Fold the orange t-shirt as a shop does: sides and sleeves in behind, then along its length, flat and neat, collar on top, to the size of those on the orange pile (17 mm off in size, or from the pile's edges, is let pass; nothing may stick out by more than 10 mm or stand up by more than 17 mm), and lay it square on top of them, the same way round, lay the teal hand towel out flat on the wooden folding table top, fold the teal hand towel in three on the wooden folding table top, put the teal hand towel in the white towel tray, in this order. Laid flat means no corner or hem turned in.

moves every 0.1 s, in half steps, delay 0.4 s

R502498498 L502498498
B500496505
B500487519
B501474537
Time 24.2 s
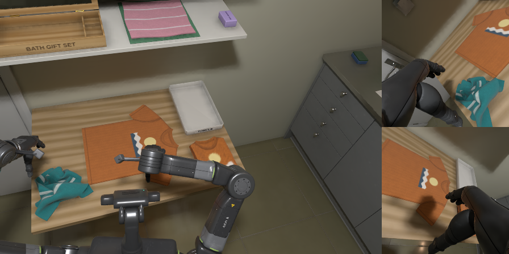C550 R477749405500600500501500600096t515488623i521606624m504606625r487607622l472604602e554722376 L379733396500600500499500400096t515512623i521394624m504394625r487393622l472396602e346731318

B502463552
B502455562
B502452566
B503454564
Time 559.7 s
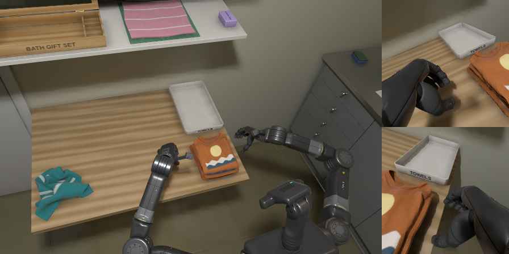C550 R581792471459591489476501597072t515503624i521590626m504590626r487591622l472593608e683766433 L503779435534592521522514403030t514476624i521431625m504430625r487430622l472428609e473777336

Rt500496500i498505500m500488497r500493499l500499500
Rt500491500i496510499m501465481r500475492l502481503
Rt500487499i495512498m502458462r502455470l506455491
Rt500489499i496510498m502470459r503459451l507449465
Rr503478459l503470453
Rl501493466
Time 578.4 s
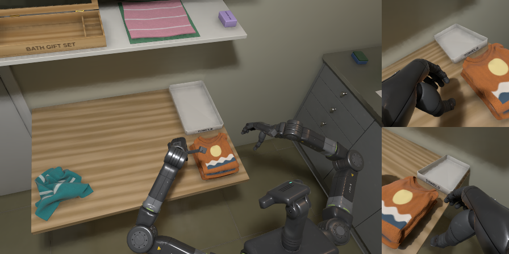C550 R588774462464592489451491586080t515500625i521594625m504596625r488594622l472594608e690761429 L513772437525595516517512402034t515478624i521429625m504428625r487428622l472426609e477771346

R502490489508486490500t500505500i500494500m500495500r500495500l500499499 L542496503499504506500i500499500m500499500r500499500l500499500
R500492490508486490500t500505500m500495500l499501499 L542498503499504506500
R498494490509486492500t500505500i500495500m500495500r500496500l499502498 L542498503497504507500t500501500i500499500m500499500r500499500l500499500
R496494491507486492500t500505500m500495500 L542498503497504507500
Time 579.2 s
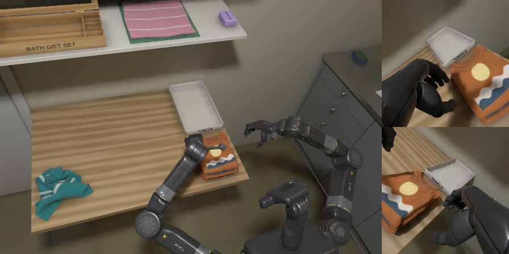C550 R589770459479598494435491576057t515511624i521581625m504583625r488582622l473584611e686757430 L529769440515598511511510401038t515480624i521427625m504426625r487426622l473424609e483766357

R494496493505492495500t500507499i500497500r500497500l500497500 L529498502499502504500r500499500
R494496493505492495500t500499501i501500501m500499501 L527496500499502504500
R495496495503494497500t500503500i500498500m500499500 L518496500
R497498495502496500500t500498500i501500500m500498500 L512498499500502502500
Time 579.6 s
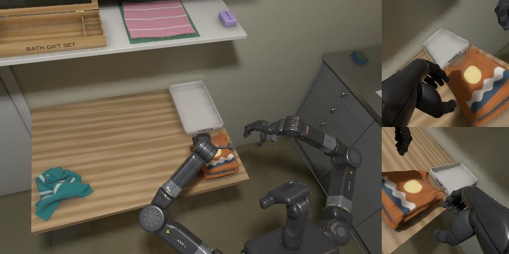C550 R588769458484599497429491570050t515514624i521578625m504580625r488579622l473581609e685756430 L535769440511599510508509401040t515480624i521426625m504426625r487425622l473423609e486763361

hold
R500498498t500498500i500501500
hold
hold
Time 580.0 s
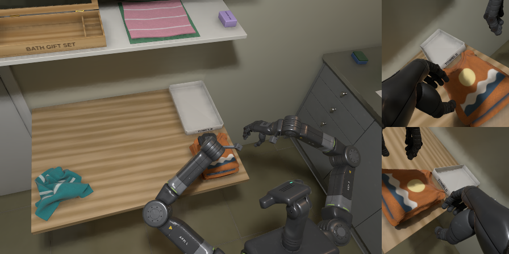C550 R587769457488599499425491565041t515520624i521575625m504577626r488576622l473577609e683755430 L540769441508599509507509401041t515481624i521425625m504425625r487424622l472423609e488762364

hold
R499498496 L497498497
L497500497
hold
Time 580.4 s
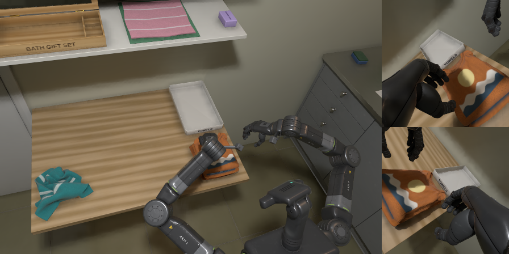C550 R587769457487599499424491565042t515519624i521575625m504575625r488576622l473577609e683755431 L541769441508599509506509401041t515481624i521425625m504425625r487424622l472423609e489762364

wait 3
B501504502
B503511504
B506519507
B508527511
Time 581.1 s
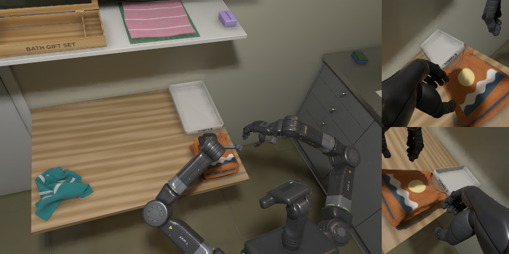C550 R587769457487599499424491565042t515519624i521575625m504575625r488576622l473577609e683755431 L541769441508599509506509401041t515481624i521425625m504425625r487424622l472423609e488762364

B510535514
B512542517
B514548519
B516554521
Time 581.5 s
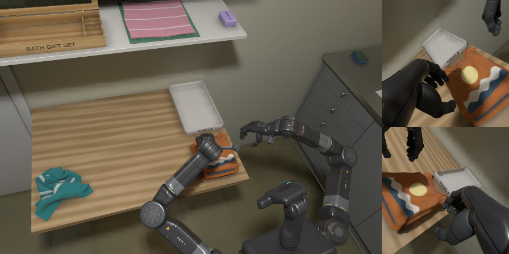C550 R582769456487599499424491564042t515519624i521575625m504575625r488576622l473577609e677755431 L536769440507599509507509401041t515481624i521425625m504425625r487424622l472423609e483762362

B517559523
B518563525
B518566526
B519568527
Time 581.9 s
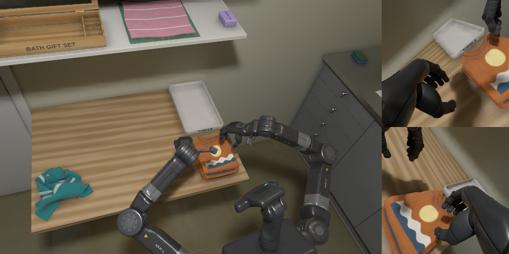C550 R557769453487599498421491560042t515519624i521575625m504575625r488576622l473577609e654755432 L511769434507599510512509401041t515481624i521425625m504425625r487424622l472423609e464762354

B519570528
B519570528
B519570527
B519568527
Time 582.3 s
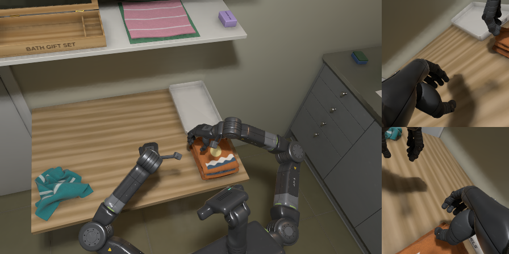C550 R525769447487599497417491555042t515519624i521575625m504575625r488576622l473577609e618755432 L481769425507599510518509402041t515481624i521425625m504425625r487424622l472423609e434762340

B519566526
B518563525
B517558523
B515553521
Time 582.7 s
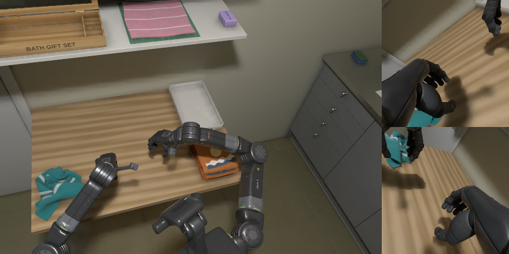C550 R483769435488599496413491548042t515519624i521575625m504575625r488576622l473577609e578755428 L441769410506599511526509404041t515481624i521425625m504425625r487424622l472423609e402762321

B513547519
B511540516
R506498501500500500500 B510534513
R504498501 B508526510
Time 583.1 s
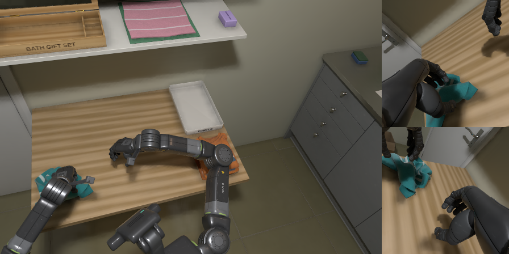C550 R442769420488599496409491541042t515519624i521575625m504575625r488576622l473577609e542755422 L402770391505599511534509406041t515481624i521425625m504425625r487424622l472423609e374762303

B505518507
B503510504
hold
hold
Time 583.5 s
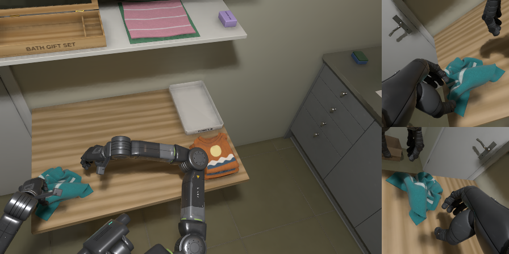C550 R421769410488599495407491537042t515519624i521575625m504575625r488576622l473577609e518755416 L382769380505599512538509408041t515481624i521425625m504425625r487424622l472423609e356762289

hold
hold
hold
R505506493500502498500 L502504498500496500500
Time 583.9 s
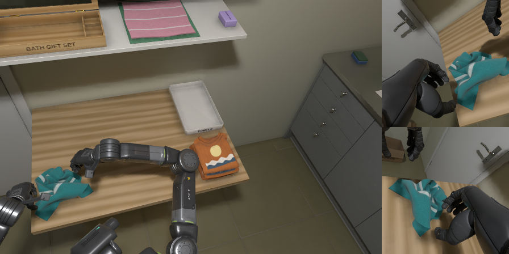C550 R412769406489599495407491535042t515519624i521575625m504575625r488576622l473577609e511755414 L374769375505599512540509409041t515481624i521425625m504425625r487424622l472423609e351762285

R508516490499504496500 L503510497500490498500r500501500l500501500
R512526489499504494500i500499500 L505518497498484498500t500499500i500501500m500501500
R512530487498506492500t500501500m500499500r500499500l500499500 L503522495498482498500
R514534487496506491500t500504500i500498500 L503528495498480498500t501496500i500502500
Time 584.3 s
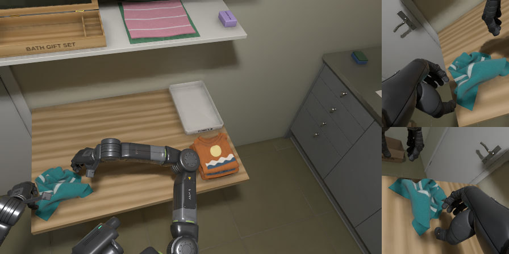C550 R412769406489599495407491535042t515519624i521575625m504575625r488576622l473577609e511755414 L374769375504599511540509409041t515481624i521425625m504425625r487424622l472423609e351762285

R514536487496508491500t500502500m500499500r500498500l500498500 L503532495498478498500t500499500m500502500r500501500l500501500
R512540487496508491500t500503500m500499500 L502536498498476498500t500496500i500502500
R510542488498508490500t500508499i500496500m500497500 L503538497495476497500t500500501i500501500r500502500
R506544490498508490500t500501500i500499500m500499500 L502540498495474497500t500497500i500501500l500501500
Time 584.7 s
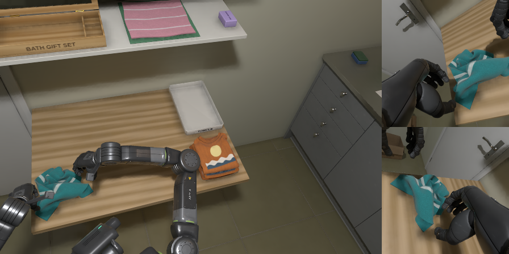C550 R414774405492600494407495538041t515519624i521575625m504575625r488575622l473577609e512756414 L375773375504599511548507412040t515480624i521426625m504426625r487425622l472424609e351763286

R505546493498508490500t500505499i500497499m500498499r500499500l500499500 L502542498497474497500t500501500i500499500l500502500
R503546495496506491500t500496501i500501500m499500500 L502544498498476498500i500501500m500501500
R501544496498504492500 L502546498498480498500t500501500
R500542498499504496500 L502544498i500501500e501516504
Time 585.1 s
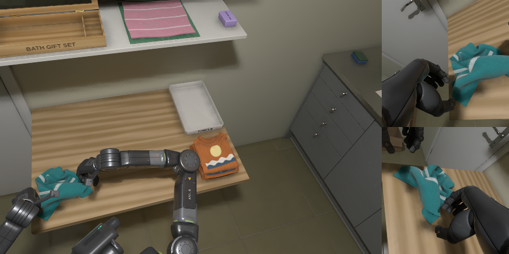C550 R416782402498600492410502543034t515523624i521572625m504573625r488573622l473575609e512758415 L375780375504599510561505421035t515477624i521428625m504428625r487426622l472424609e351765287

R498540498 L502544500i500499500r500501500e498518498
R498536500500500500500 L500542500i500500501
R496536501m501500500 L498542498
R495530503e500512502 L498536500i500501500
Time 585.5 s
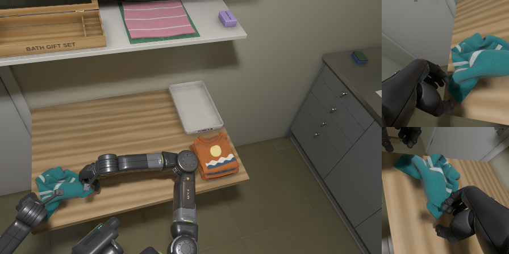C550 R417790402503599490412507546032t515524624i521571625m504572625r488573622l472575609e511761415 L375788374505600508572502430035t515478624i521428625m504428625r487427622l472426609e352768289

R496524501e498506500 L500530498
R498514500 L502518498500498500500
hold
hold
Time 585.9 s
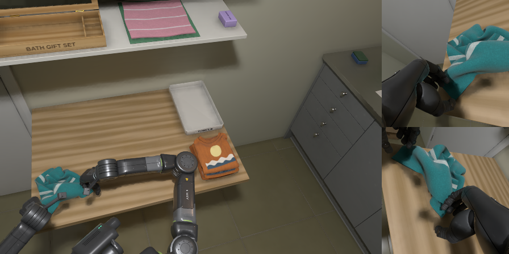C550 R416799402504599490412509547035t515522625i521572625m504572625r488573622l472575609e511764416 L375798375505600508574502433035t515478624i521428626m504429625r487428622l472426609e351772288

R502496498
hold
hold
L500498500
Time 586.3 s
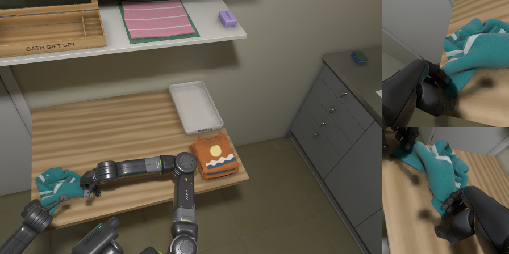C550 R416803402504599490412509547035t515522625i521572625m504572625r488573622l472575609e511765416 L375802375505600508574502433034t515478624i521429625m504429625r487428622l472426609e351774288

R500502500 L498500502
R500504500 L497504505
R500506500 L495506505
R500506500 L495508505500502500500
R500506500 L497506503
R500506500 L496508501
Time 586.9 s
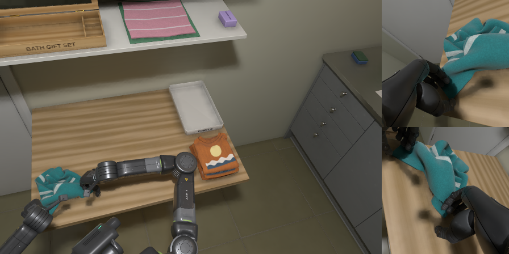C550 R416802402504599490412509547035t515522625i521572625m504572625r488573622l472575609e511765416 L375802375505600508574502433034t515478624i521429625m504429625r487428622l472426609e351774288

R500506498 L498508500
R500508498 L498510500
R500508498 L500510500
R500498498 L500498498
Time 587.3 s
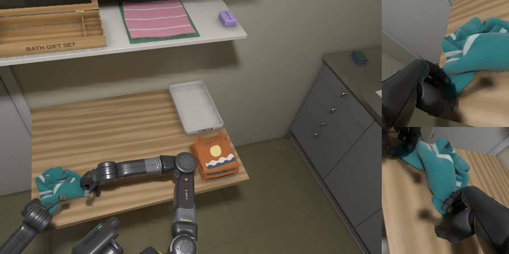C550 R416804403505599490412509547035t515522625i521572625m504572625r488573622l472575609e511766416 L374804376505600508574502432034t515478624i521429625m504429625r487428622l472426609e351775288

R502496498m499501501 L502496498
hold
hold
hold
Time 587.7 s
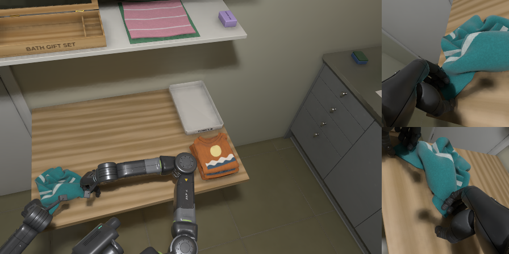C550 R415805403504599490412508547035t515522625i521572625m504571625r488573622l472575609e511767416 L373806377504600508574502433034t515478624i521429625m504430625r487428622l472426609e351776288

hold
Rm500501500
R502500500
R502502500 L500502500
Lm500499501
R502502498 Li500501500
R502504498m500501501 L502502498t500496499i500502499m500500501r500505500l500505500
L502504498t501489498i500506499m500502499r500506500l500506500
